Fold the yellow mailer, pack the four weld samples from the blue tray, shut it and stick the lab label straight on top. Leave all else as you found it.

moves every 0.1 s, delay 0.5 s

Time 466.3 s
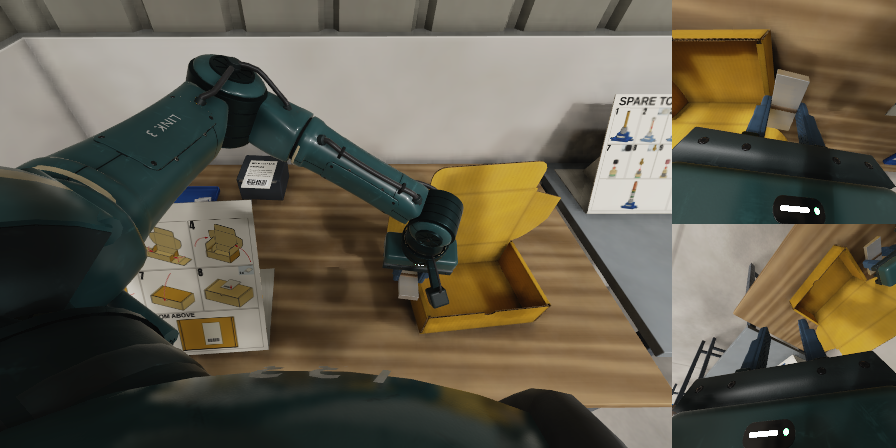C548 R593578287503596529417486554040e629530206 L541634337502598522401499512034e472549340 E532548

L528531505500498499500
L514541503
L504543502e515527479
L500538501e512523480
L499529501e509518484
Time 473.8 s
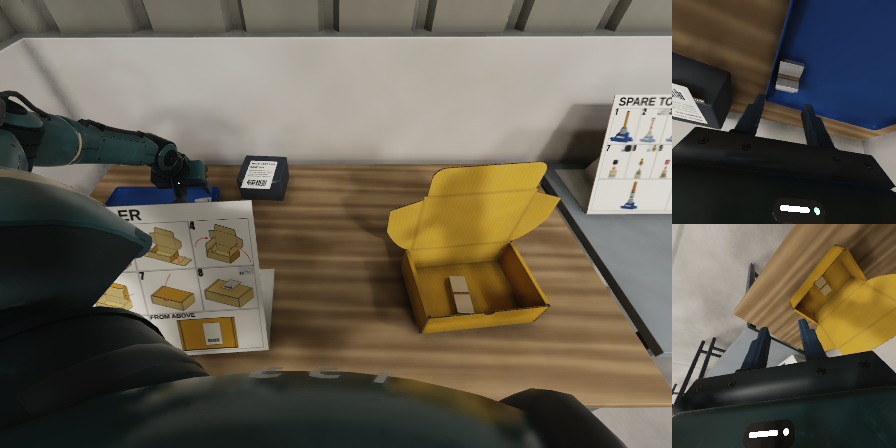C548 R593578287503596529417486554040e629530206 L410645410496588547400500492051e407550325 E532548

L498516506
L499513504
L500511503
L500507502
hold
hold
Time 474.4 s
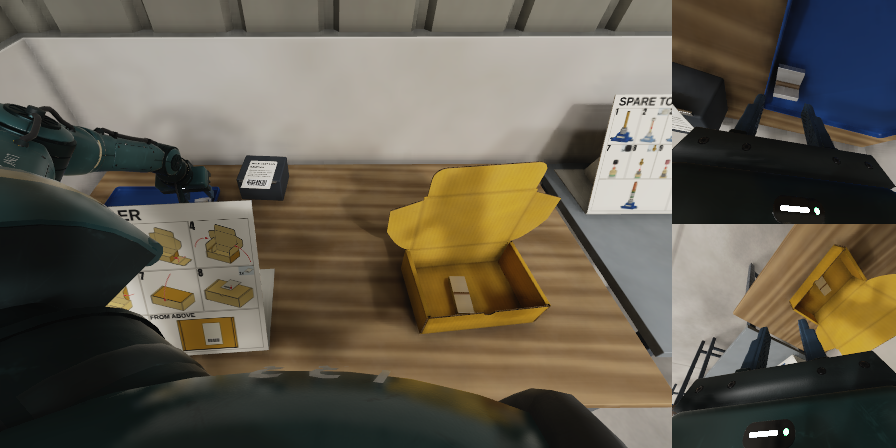C548 R593578287503596529417486554040e629530206 L409652413496588547400500492051e412557327 E532548

hold
hold
L500500501500500500460
L500500500500500499460
L500500500500500499460
L499500500500500500460
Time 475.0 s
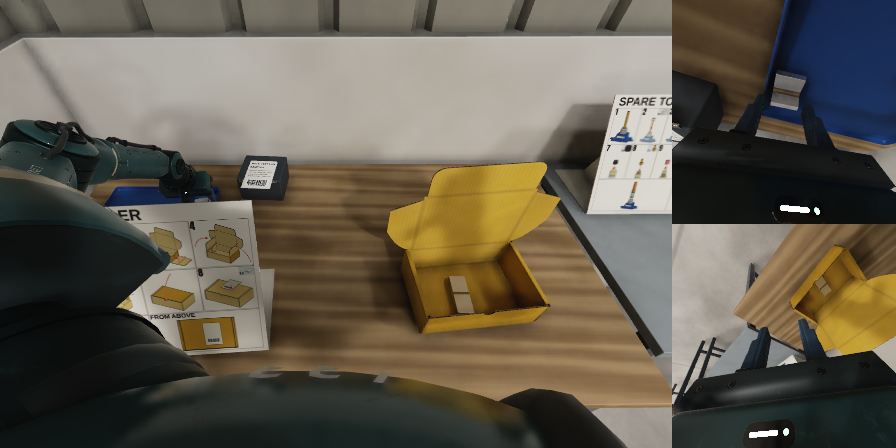C548 R593578287503596529417486554040e629530206 L409655413496588547400500492051e415561328 E532548

hold
hold
hold
hold
L500492500
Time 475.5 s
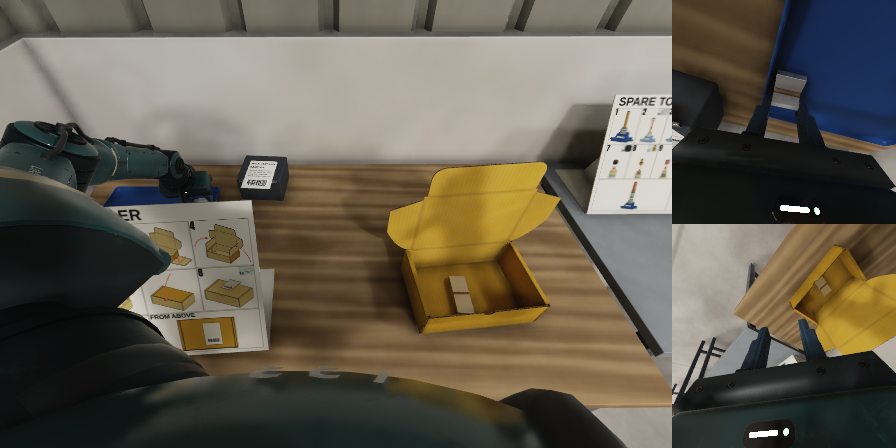C548 R593578287503596529417486554040e629530206 L409655414496588547400500492034e415561328 E532548

L501483499
L503475498
L505472497e486473497
L508470497
L509471497
L506481498
hold
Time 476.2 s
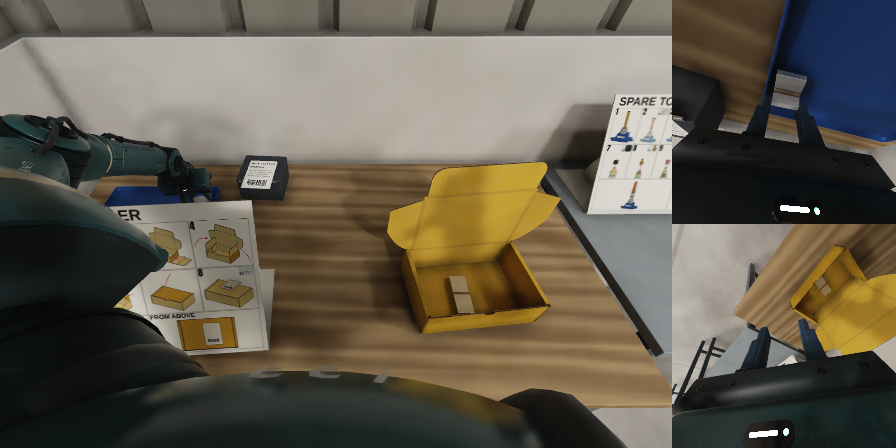C548 R593578287503596529417486554040e629530206 L409652413496588547400500492034e413558327 E532548

hold
hold
L519487499
L539477498
L551478499
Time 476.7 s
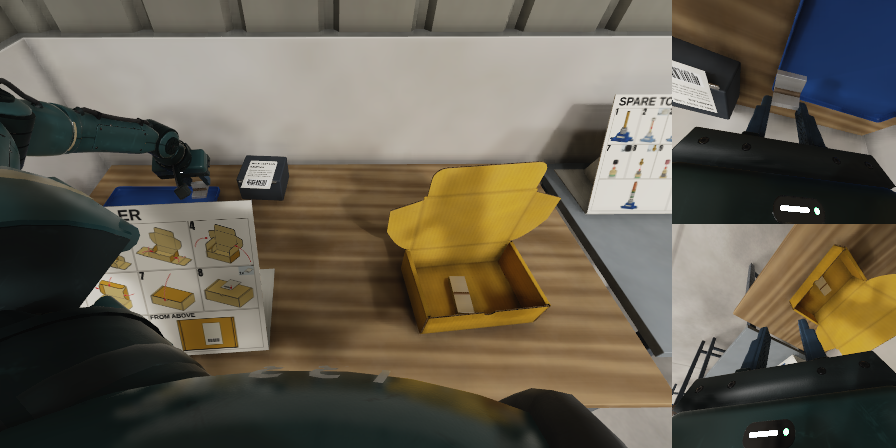C548 R593578287503596529417486554040e629530206 L413638412496588547400500492034e406547325 E532548

L552487499499501500500
L554493500498503500500e519496515
L554495499498503500500
L554497495499504500500
L554499490498506500500
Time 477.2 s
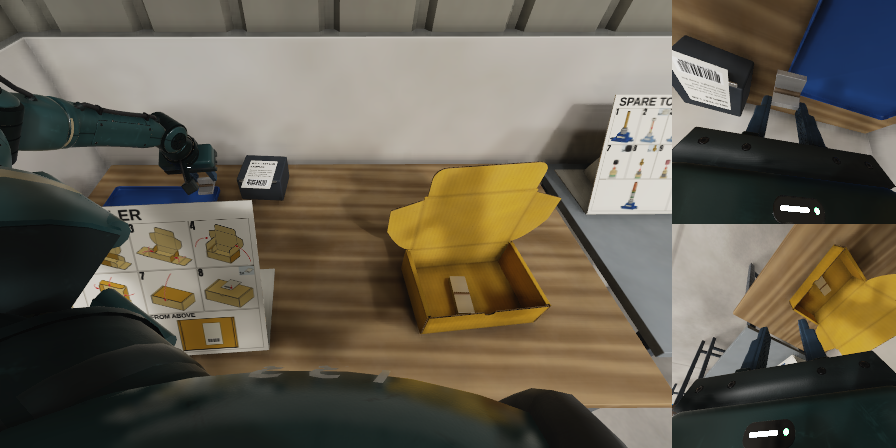C548 R593578287503596529417486554040e629530206 L423633412496588547400500492034e406544325 E532548

L554499489498507500500
L553499488498507500500e524498513
L551500482498507500500
L548500475499507500500
L546500470499507500500
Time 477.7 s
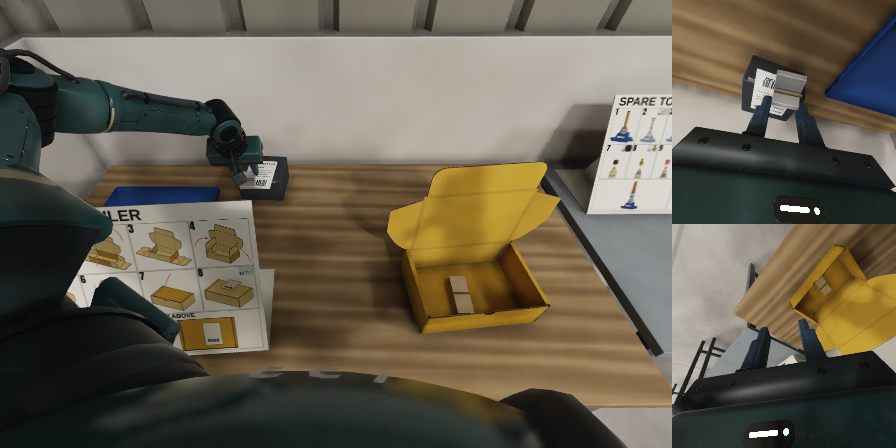C548 R593578287503596529417486554040e629530206 L451630410499590545400500497034e416543332 E532548

L544500469499508500500e515498506
L543500467499508499500e515497506
L539499464499508500500
L533499459500509500500
L530498455500510500500
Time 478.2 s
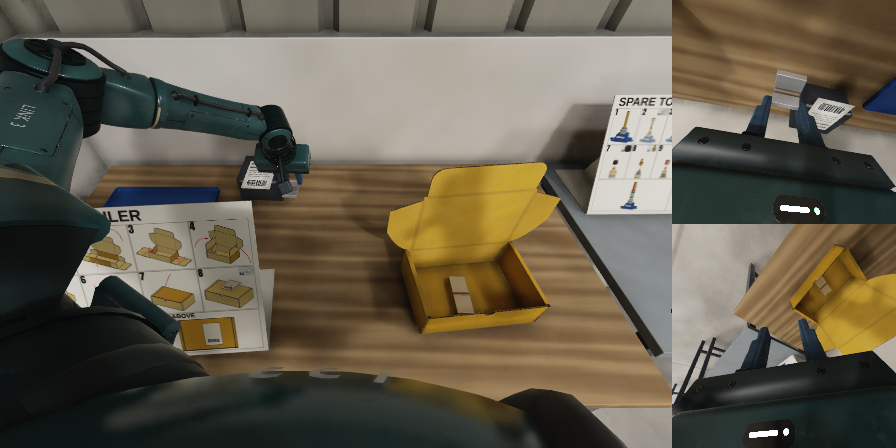C548 R593578287503596529417486554040e629530206 L478631401504591542400500510034e426543337 E532548

L527500452500511500500
L527499451500511500500e511500503
L525500451500512499500e512500503
L525499452501513499500e512502503
L526500453501512499500e517504504
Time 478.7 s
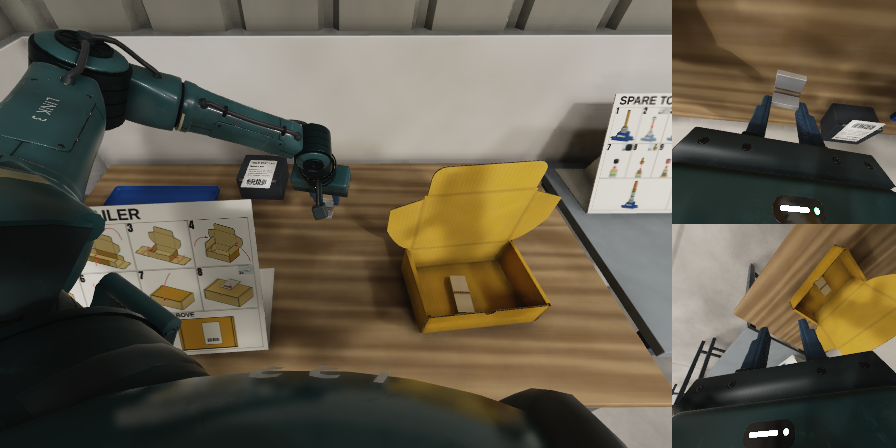C548 R593578287503596529417486554040e628530206 L498630383509591540403500523034e431541339 E532548

L530499457501512499500
L537500465501512499500
L545500472502511499500
L550500482502510499500e546505502
L552500489501509499500e548503499
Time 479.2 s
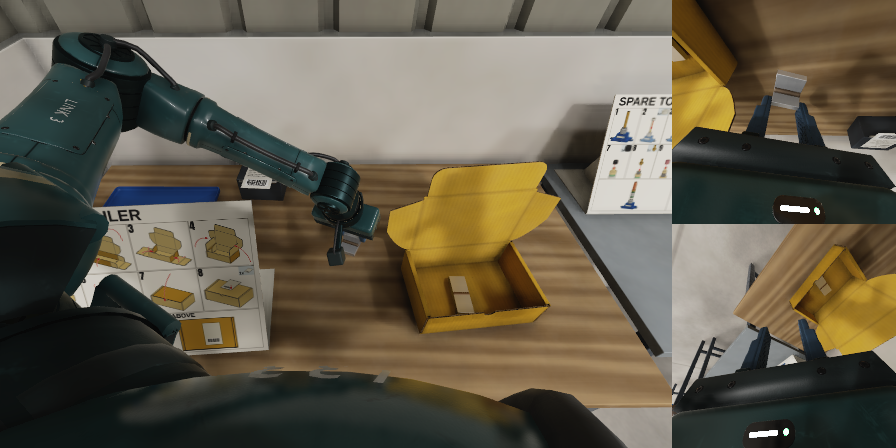C548 R593578287503596529417486554040e629530206 L513630355519591538411500546034e438543341 E532548

L553500497501507499500e547503496
L554501502500505499500e543504494
L554500506500505499500e543506491
L554500506501505499500e543507488
L554500506501505499500e544507485
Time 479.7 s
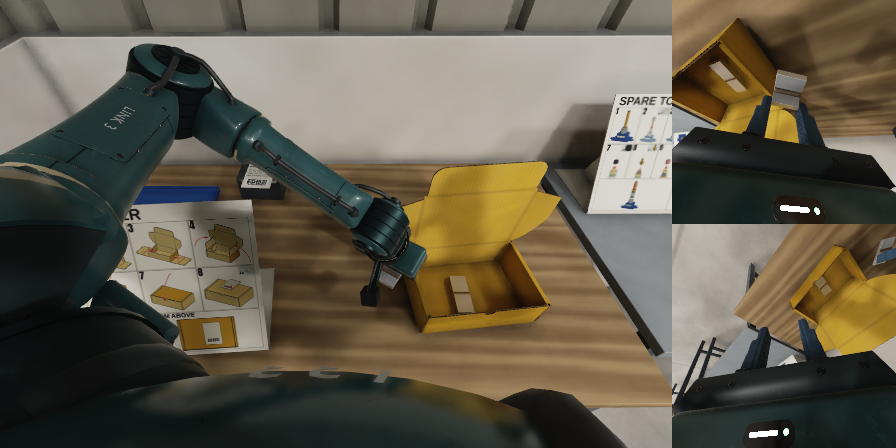C548 R593578287503596529417486554040e629530206 L536631340528589535422500562034e459546342 E532548

L554502506501505499500e542508482
L551508508e540514478
L545516508e538520474
L531529507e531526473
L515539504e521529476
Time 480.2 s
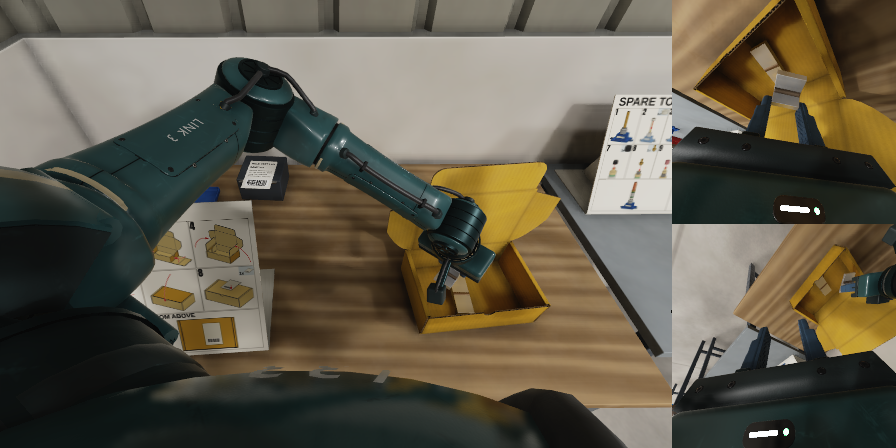C548 R593578287503596529417486554040e629530206 L561631341532589533427500569034e478549338 E532548

L504540503e512528480
L500534502e508524484
L499526501500500500500e506518486
L499519500e504513489
L499510501e502507494
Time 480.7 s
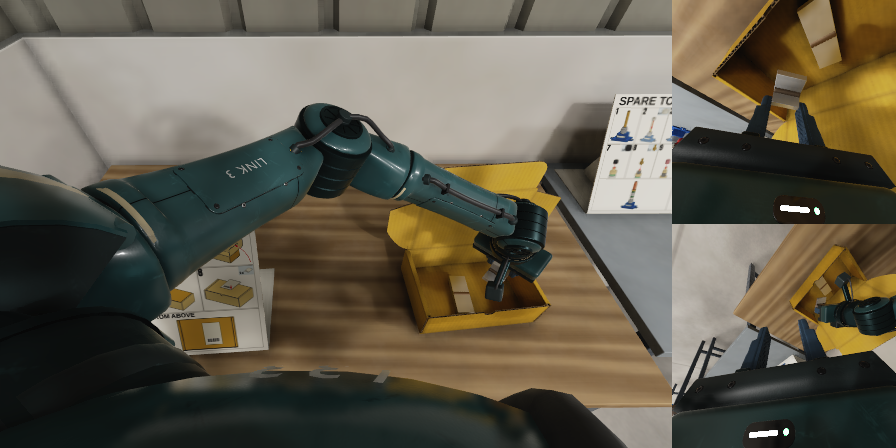C548 R593578287503596529417486554040e628530206 L586641344534588533431500572034e500561323 E532548

Le501502498
hold
hold
L499501500500500500522
hold
